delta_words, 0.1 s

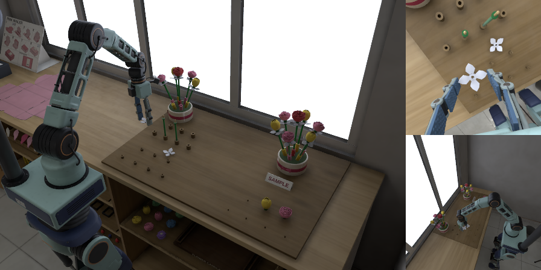R -296 977 1454, 4 100 -9, 65 -9 -75, 62. Base. Camera 1152, -2 60 80, 100 3 0

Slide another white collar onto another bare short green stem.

R right 31 up 19 away 22 tipaway 1 cw 8 tipright 3 close 3 B500500500
